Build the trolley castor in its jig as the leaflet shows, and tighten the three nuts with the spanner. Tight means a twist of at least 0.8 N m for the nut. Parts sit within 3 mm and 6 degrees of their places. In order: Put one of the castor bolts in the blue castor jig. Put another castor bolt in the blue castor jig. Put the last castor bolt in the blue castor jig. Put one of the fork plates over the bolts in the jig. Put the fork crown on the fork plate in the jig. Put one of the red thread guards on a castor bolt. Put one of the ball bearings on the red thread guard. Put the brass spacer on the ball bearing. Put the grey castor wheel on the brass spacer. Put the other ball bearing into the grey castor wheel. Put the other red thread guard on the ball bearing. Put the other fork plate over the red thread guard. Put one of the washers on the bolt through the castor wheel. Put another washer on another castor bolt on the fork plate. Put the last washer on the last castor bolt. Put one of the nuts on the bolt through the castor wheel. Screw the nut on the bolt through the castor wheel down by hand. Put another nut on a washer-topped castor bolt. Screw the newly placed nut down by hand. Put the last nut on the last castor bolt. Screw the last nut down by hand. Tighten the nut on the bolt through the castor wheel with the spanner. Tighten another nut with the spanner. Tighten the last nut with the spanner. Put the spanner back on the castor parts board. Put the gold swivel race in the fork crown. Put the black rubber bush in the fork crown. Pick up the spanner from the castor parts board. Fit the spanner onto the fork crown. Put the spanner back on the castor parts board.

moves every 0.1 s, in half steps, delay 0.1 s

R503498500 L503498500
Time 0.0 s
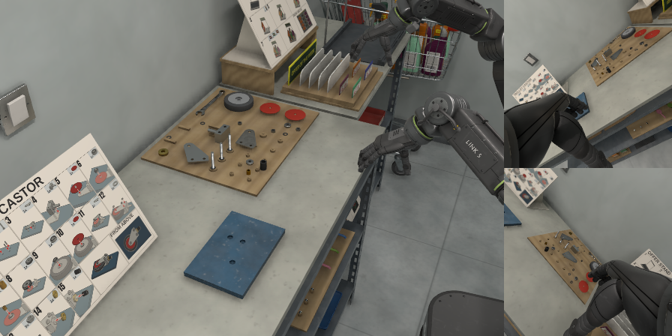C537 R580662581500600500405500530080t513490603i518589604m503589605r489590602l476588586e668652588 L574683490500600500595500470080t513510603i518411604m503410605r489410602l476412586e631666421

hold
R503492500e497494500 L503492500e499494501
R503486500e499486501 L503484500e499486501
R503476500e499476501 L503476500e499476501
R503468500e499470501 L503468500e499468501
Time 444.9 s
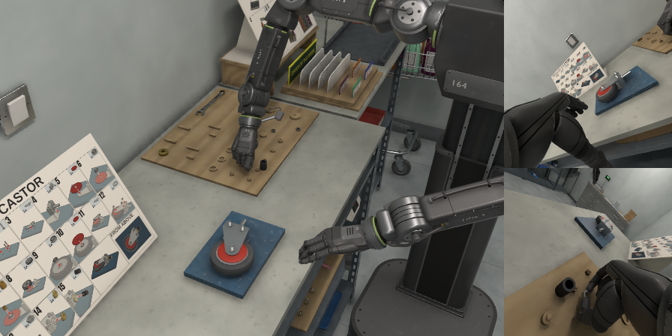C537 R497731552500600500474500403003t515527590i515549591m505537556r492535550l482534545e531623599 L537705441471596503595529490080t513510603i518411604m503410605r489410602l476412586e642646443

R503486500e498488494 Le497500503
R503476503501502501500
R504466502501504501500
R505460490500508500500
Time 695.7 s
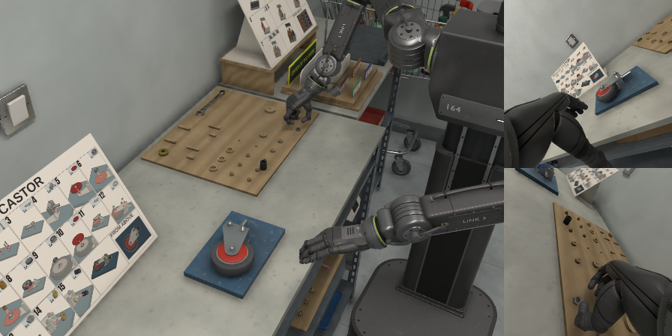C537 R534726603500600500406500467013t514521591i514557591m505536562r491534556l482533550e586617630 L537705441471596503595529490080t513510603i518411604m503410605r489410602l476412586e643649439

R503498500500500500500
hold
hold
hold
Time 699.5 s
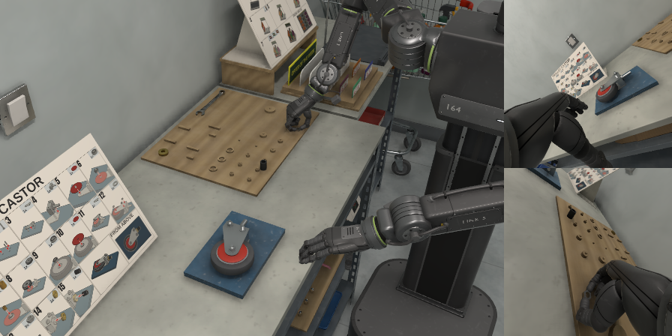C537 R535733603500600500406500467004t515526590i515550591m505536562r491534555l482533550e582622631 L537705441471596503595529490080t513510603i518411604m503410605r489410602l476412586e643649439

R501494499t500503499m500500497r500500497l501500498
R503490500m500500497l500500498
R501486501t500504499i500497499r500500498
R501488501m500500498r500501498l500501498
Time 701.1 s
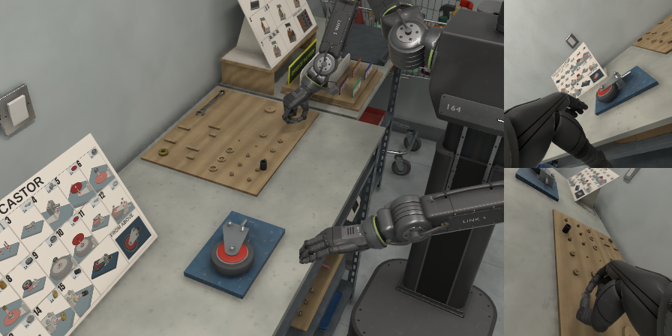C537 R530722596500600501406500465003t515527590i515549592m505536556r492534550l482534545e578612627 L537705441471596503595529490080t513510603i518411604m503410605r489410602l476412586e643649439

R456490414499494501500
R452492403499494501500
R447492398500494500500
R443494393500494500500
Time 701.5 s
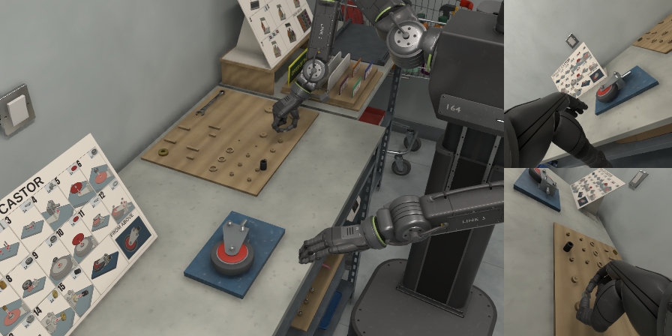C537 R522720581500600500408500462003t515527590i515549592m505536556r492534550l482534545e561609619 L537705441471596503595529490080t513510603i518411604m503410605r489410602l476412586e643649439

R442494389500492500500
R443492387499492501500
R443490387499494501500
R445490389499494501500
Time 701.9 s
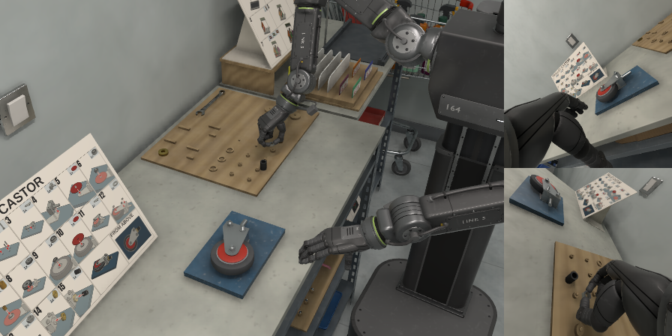C537 R511719561501600501409501458003t515527590i515549592m505536556r492534550l482534545e546611609 L537705441471596503595529490080t513510603i518411604m503410605r489410602l476412586e643649439

R445490389499494501500
R449490388499494501500e448538453
R455490385499494501500e452546457
R466488383499492501500
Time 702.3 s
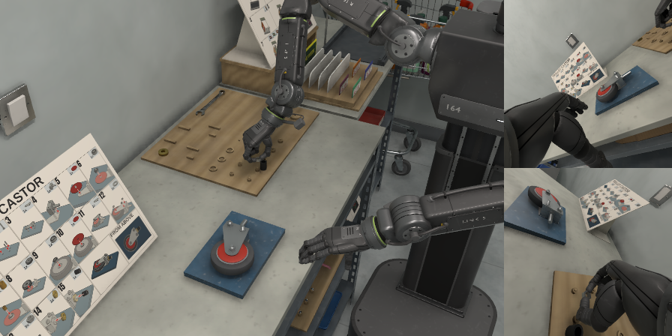C537 R501718541501600501411501455003t515527590i515549592m505536556r492534550l482534545e536616600 L537705441471596503595529490080t513510603i518411604m503410605r489410602l476412586e643649439

R478486381499492501500
R485486380
R489488379499494501500t500503499i501496498r500501499
R489488379499494501500
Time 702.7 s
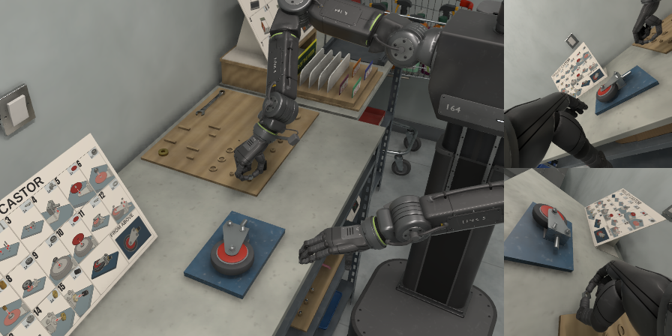C537 R497716520501600500413501451003t515527590i515549592m505536556r492534550l482534545e529628594 L537705441471596503595529490080t513510603i518411604m503410605r489410602l476412586e643649439

R489488382500492503500
R487488389
R488488396498494504500
R493490405497494503500
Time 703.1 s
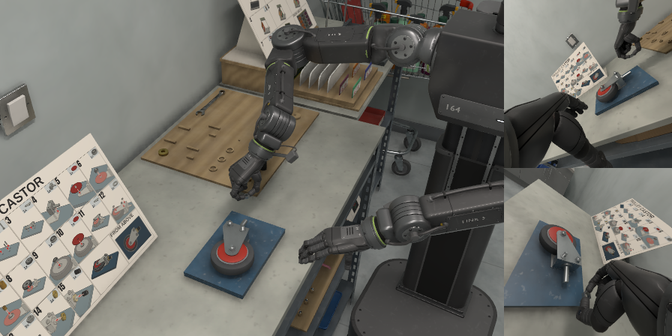C537 R495715499501600501415501448003t515527591i516549592m505536556r492535550l482534545e526655587 L537705441471596503595529490080t513510603i518411604m503410605r489410602l476412586e643649439

R495492413
R498494425500496503500
R495498437500496503500
R497506454
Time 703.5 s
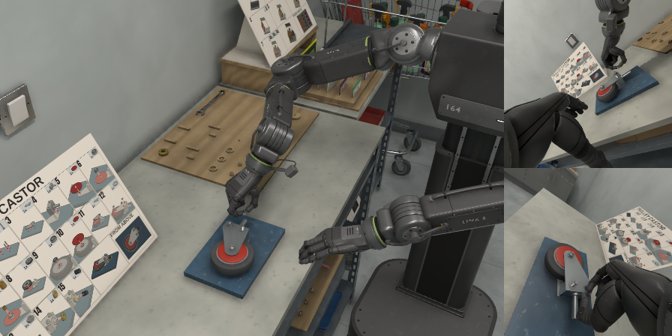C537 R494714484501600500416501445003t515527591i516549592m505536556r492535550l482534545e526669574 L537705441471596503595529490080t513510603i518411604m503410605r489410602l476412586e643649439

R498514470
R500512484
hold
hold
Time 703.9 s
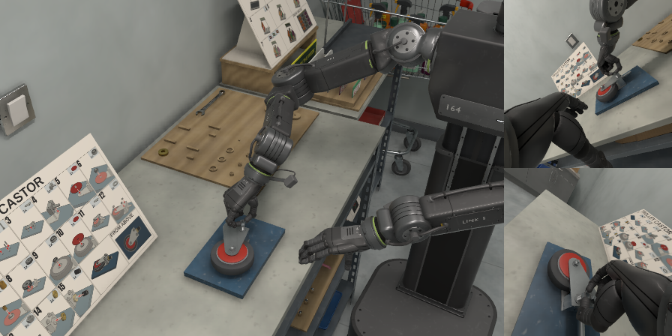C537 R493716479501600500417501444003t515527591i516549592m505536556r492535550l482534545e527673567 L537705441471596503595529490080t513510603i518411604m503410605r489410602l476412586e643649439

R503498500
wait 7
R501496501
hold
hold
hold
hold
R501500501
R501502501
R501506501
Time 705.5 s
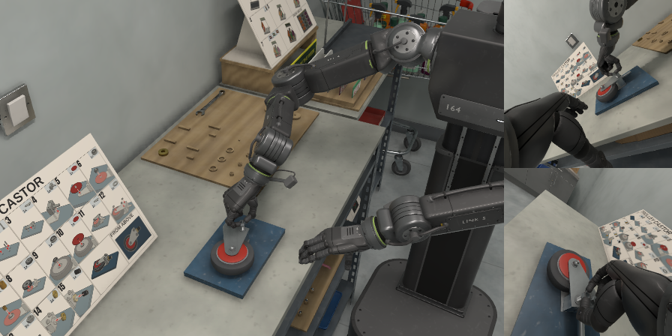C537 R493716479500600500417500444003t515527591i516549592m505536556r492535550l482534545e527673567 L537705441471596503595529490080t513510603i518411604m503410605r489410602l476412586e643649439

R503506500
R504506502
R504506502
R501508501
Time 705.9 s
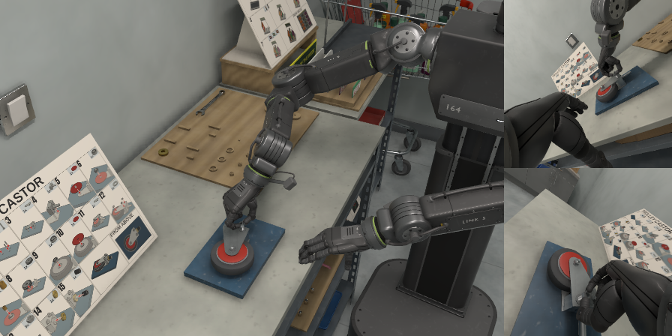C537 R493718479500600500417500444003t515527591i516549592m505536556r492535550l482534545e527674567 L537705441471596503595529490080t513510603i518411604m503410605r489410602l476412586e643649439

hold
hold
hold
Rt501502499i500497498
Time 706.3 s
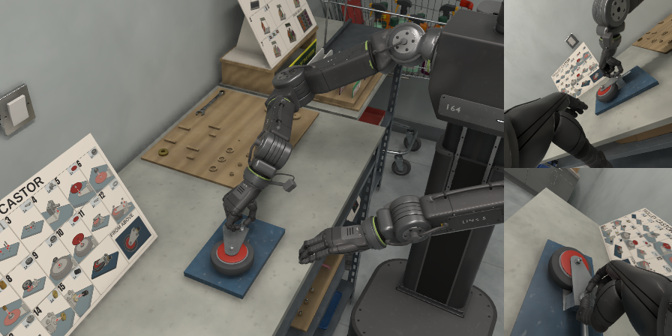C537 R492719479500600500417500444003t515527591i515549591m505536556r492535550l482534545e527674567 L537705441471596503595529490080t513510603i518411604m503410605r489410602l476412586e643649439

Rt500501500i500499500
Rt500499500i500501500
Rt500499500i500502500
Rt500498500i500502500
Rt500497500i500503500
Rt499496500i499506500m500500501r500500501l500500501
Rm500500503l500499502
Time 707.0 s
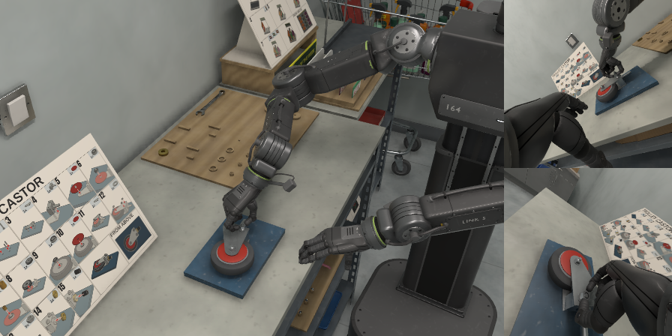C537 R492719479500600500417500444008t515524591i515552592m505536556r492535550l482534545e527674567 L537705441471596503595529490080t513510603i518411604m503410605r489410602l476412586e643649439

Rt499500500m500500505r500500503
Rt500501500l501499502
Rm500500503l501499502
Rr500500502
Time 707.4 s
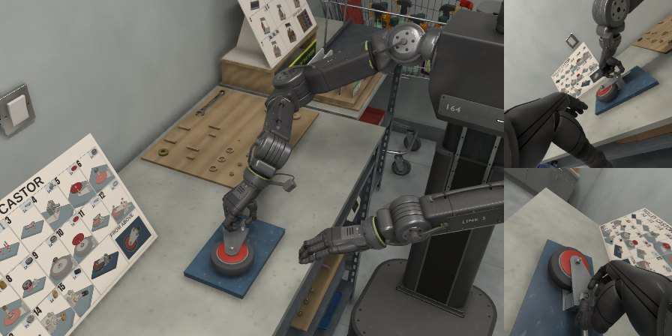C537 R492719479500600500417500444011t514523591i514557592m505536561r492535553l482532548e527674567 L537705441471596503595529490080t513510603i518411604m503410605r489410602l476412586e643649439

Rl500500501
hold
Rr500499501l500500501
hold
R504496502l500501501
R506492500r500500501
R507486499500498500500
R507482496500496500500
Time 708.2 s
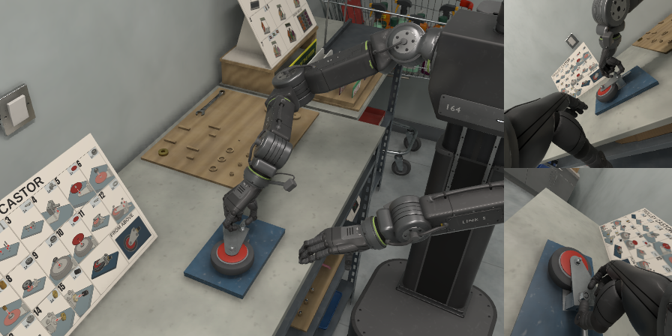C537 R493718479500600500417500444011t514523591i514557592m505536562r492534555l482533550e527674567 L537705441471596503595529490080t513510603i518411604m503410605r489410602l476412586e643649439

R506482498501494501500
hold
R504492502
hold
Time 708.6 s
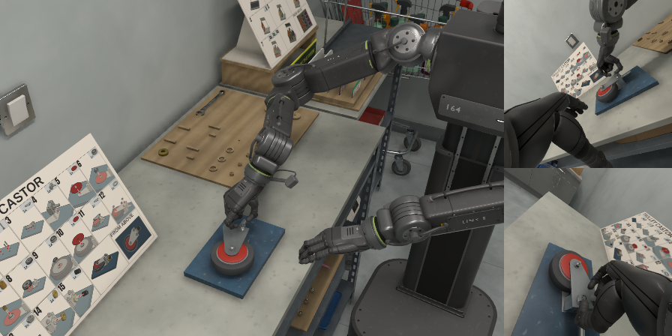C537 R493716478500600500418500442011t514523591i514557592m505536562r492534556l482533550e527673567 L537705441471596503595529490080t513510603i518411604m503410605r489410602l476412586e643649439

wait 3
Rt500498503i499503505
Rt500489510i498513511
Rt500478513i498525512
Rt499472508i500524506
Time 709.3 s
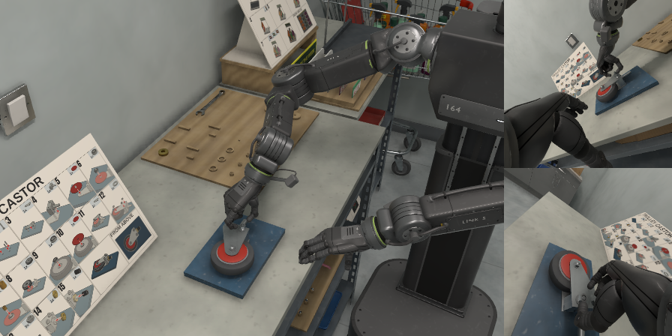C537 R493716479500600500418500442017t514519595i513562598m505536562r492534556l482533550e527673567 L537705441471596503595529490080t513510603i518411604m503410605r489410602l476412586e643649439

Ri501517500
hold
Rt499495499
hold
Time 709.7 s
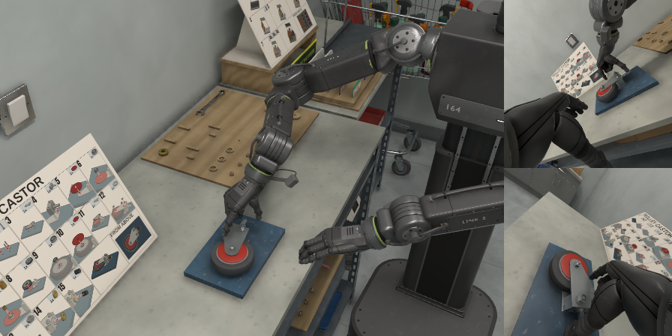C537 R493716479500600500418500442059t513491603i513589604m505536562r492534556l482533550e527673567 L537705441471596503595529490080t513510603i518411604m503410605r489410602l476412586e643649439

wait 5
R503500500t500509502i500491502
R501500499t500514502i500486502
Rt500516501i500485501
Rt500511500i500489500
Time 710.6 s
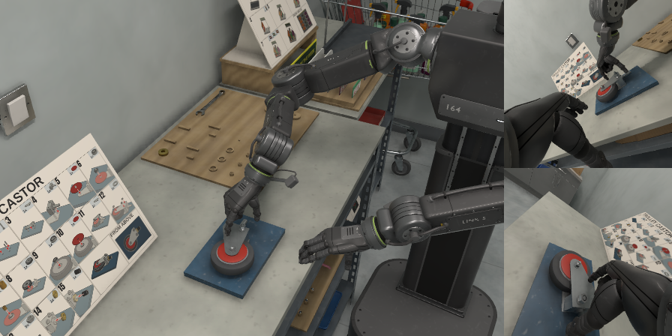C537 R493716478500600500418500442044t513500605i513578606m505536562r492534556l482533550e527673567 L537705441471596503595529490080t513510603i518411604m503410605r489410602l476412586e643649439

Rt500510500i500489500
Rt500512500i500489500
Rt500511500i500488500
Rt500509500i500494500
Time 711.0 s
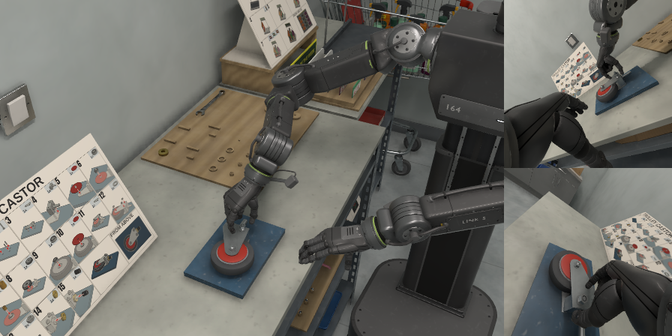C537 R493716478500600500418500442023t513514605i513563606m505536562r492534556l482533550e527673567 L537705441471596503595529490080t513510603i518411604m503410605r489410602l476412586e643649439

Rt500503500i500494500
Rt500504500
Rt500504499i500495499
Rt501511497i501489497m500500498r500500498l500500498
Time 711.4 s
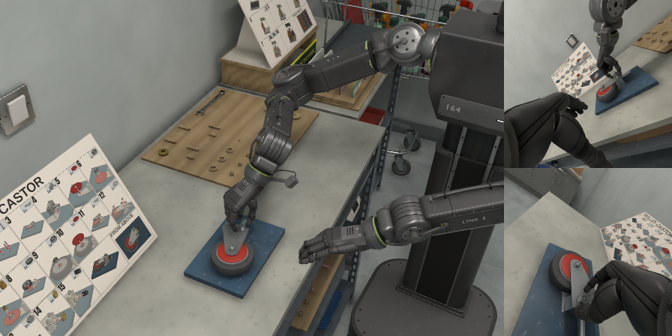C537 R493716478500600500418500442013t513521605i513556606m505536562r492534556l482533550e527673567 L537705441471596503595529490080t513510603i518411604m503410605r489410602l476412586e643649439

Rt500501500i499500500m500500501r500499500l500499500
Ri499504501m500500501
Rr500500501l500500501
Rt500501500i500498500
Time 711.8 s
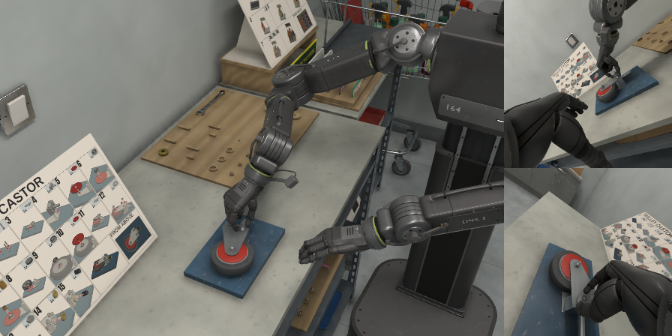C537 R493716478500600500418500442009t513524604i513555605m505536562r492533555l482532550e527673567 L537705441471596503595529490080t513510603i518411604m503410605r489410602l476412586e643649439

Rt500505500i501495500
Rt500506500i501495500
Rt500505500i501495500
Rt500499500i500495500
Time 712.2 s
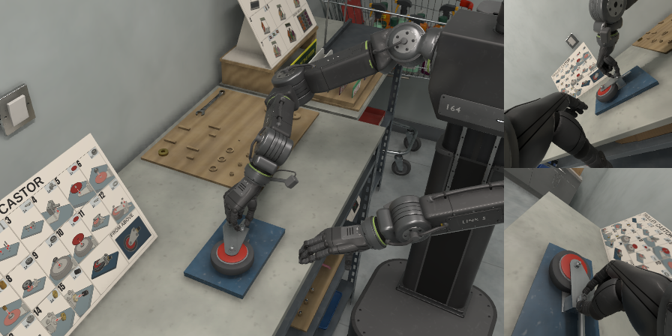C537 R493716478500600500418500442004t513527605i513551606m505536562r492534556l482533550e527673567 L537705441471596503595529490080t513510603i518411604m503410605r489410602l476412586e643649439

Rt500504499i500496499
Rt501511497i501492497m500500498r500500498l500500498
Rt501517494i502488494m500500497l501500498
Ri503487494r500500497l501500498
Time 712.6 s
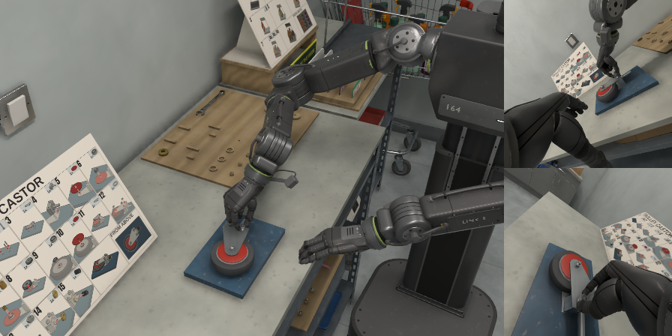C537 R493716478500600500418500442002t513528605i513549605m505536561r492534554l482533549e527673567 L537705441471596503595529490080t513510603i518411604m503410605r489410602l476412586e643649439

Rt502516494i503485494m500500497l501500498
Rr500500498
Rm500500497r500500498l500500498
Rt502514495r500500498l500500498
hold
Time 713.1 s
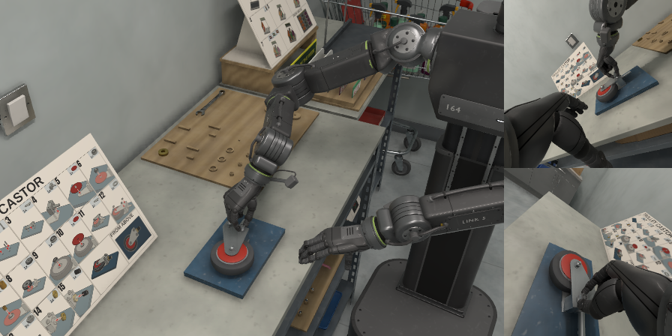C537 R493716478500600500418500442001t513529604i515549605m505536557r492534551l482533546e527673567 L537705441471596503595529490080t513510603i518411604m503410605r489410602l476412586e643649439

Rm500500497r500500498l500501498
hold
hold
Rt502515495m500501499r499501499l500501499
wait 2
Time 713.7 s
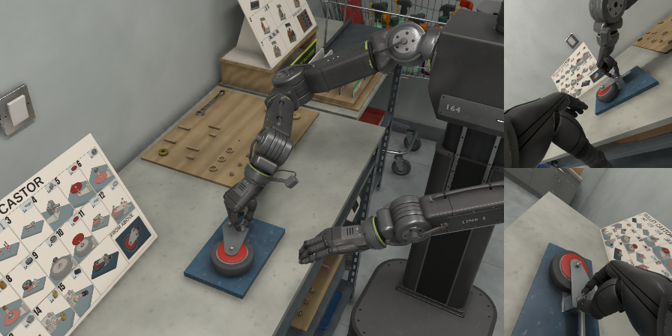C537 R493716478500600500418500442002t513529604i515549605m505537553r491534548l482535544e527673567 L537705441471596503595529490080t513510603i518411604m503410605r489410602l476412586e643649439

Rm500501499r500501499l500501499
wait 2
Rt501508497i500492497m500499501r500499501l500499501
Rt500496500i501504500m500499502r500499502l500499502
Rt499496500m500500503r500499503
Rt495498500i505503500l501500502
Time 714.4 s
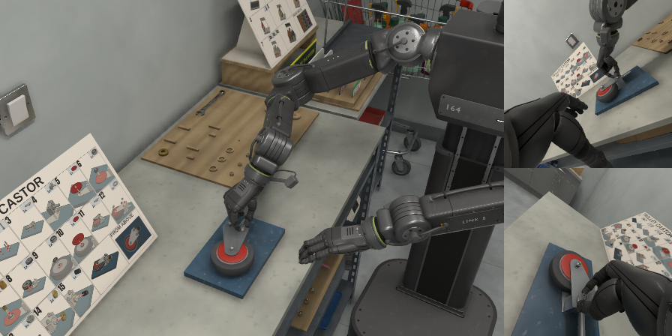C537 R493716478500600500418500442005t513527604i515551605m505537554r492534549l482535544e527673567 L537705441471596503595529490080t513510603i518411604m503410605r489410602l476412586e643649439

Rt492502500i508499500m500500502r500500502
Rt491505500i509496500m500500502
Rt494506500i505494500r500500501l500500501
Rt501509500i499492499r500500501
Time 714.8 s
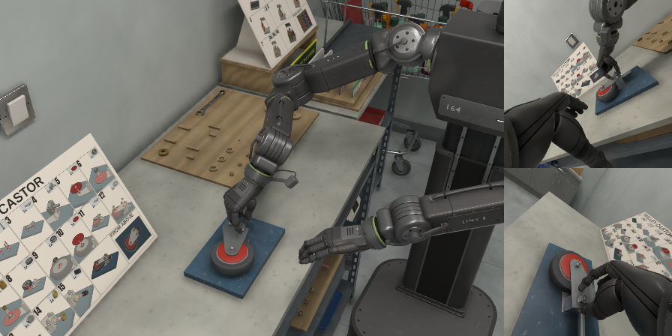C537 R493716478500600500418500442003t503528605i525550605m505538557r492534551l482535546e527673567 L537705441471596503595529490080t513510603i518411604m503410605r489410602l476412586e643649439

Rt509512498i493487496m500500501r500500501
Rt513514497i492486495
Rt514508498i495491496r500500501l500500501
Ri497491496
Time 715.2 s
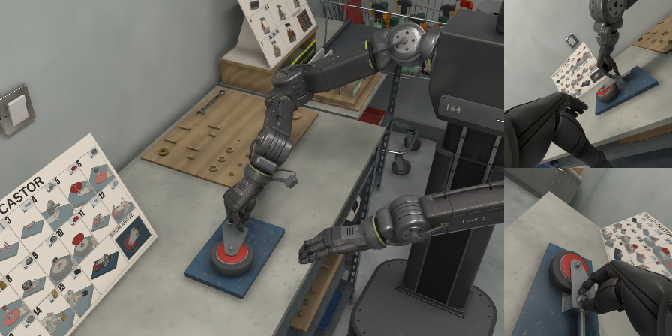C537 R493716478500600500418500442000t504533605i519546606m505538558r492534552l482535547e527673567 L537705441471596503595529490080t513510603i518411604m503410605r489410602l476412586e643649439

Rt513511497
Rt511513495i497488494m500500501
Rt510515494i496487494
Rt509516493i496486493
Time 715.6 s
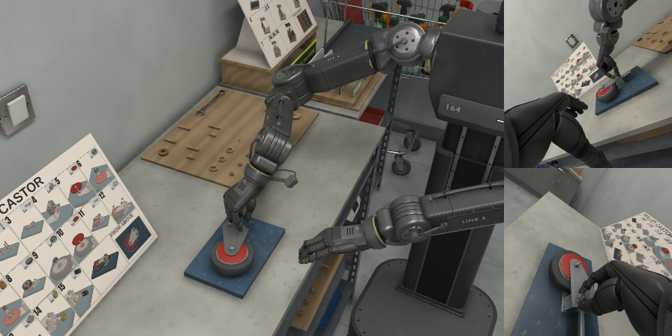C537 R493716479500600500418500442001t510529605i519547606m505538558r492534553l482535547e527673567 L537705441471596503595529490080t513510603i518411604m503410605r489410602l476412586e643649439

hold
Rt507518493
Rt504518493
Rt499500499i500501500
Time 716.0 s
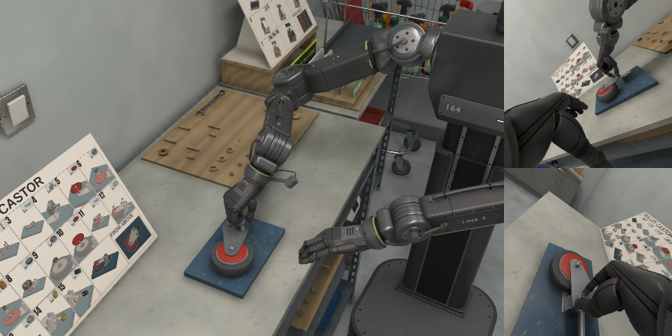C537 R493716478500600500418500442002t517529605i513548605m505538559r492534553l482535547e527673567 L537705441471596503595529490080t513510603i518411604m503410605r489410602l476412586e643649439

Rt499496499i500505500
hold
Rt496497500i503503500
Rt491500500i508500500
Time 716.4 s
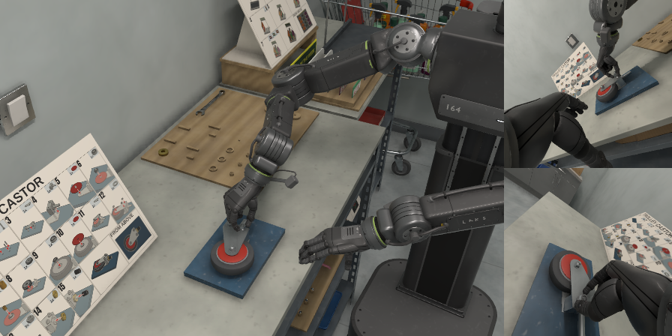C537 R493716478500600500419500442007t516525604i513553605m505538559r492534553l482535547e527673567 L537705441471596503595529490080t513510603i518411604m503410605r489410602l476412586e643649438

Rt487504500i510496500
Rt489506500i509494500r500500501
Rt497508500i503493500
Rt506511499i496489497
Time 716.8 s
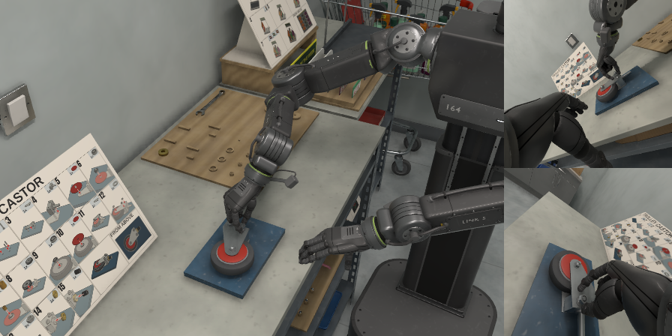C537 R493716478500600500418500442002t502529604i525549606m505538559r492534553l482535547e527673567 L537705441471596503595529490080t513510603i518411604m503410605r489410602l476412586e643649439

Rt512514498i492486495
Rt514508499i494490496
Rt513508498
Rt513510497
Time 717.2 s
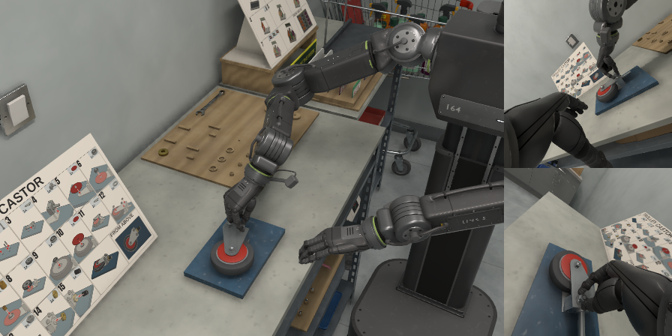C537 R493716478500600500418500442000t506531605i521545606m505538559r492534554l482535547e527673567 L537705441471596503595529490080t513510603i518411604m503410605r489410602l476412586e643649439

Rt512512496i496489495
Rt511514495i496488494
Rt511515494i496486493
Rt510516493
